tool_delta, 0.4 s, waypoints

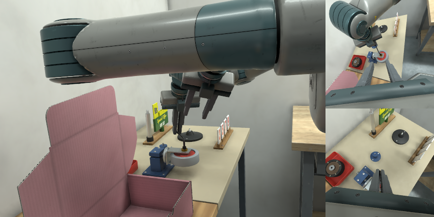R 23 356 1083, -12 90 41, 99 6 16, 7. L 77 239 882, -19 75 64, 96 27 -2, 44. Base. Camera 494, -2 24 97, 100 8 0

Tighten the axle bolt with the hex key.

R496535497480502537493 L500501499500500500500 B500500500
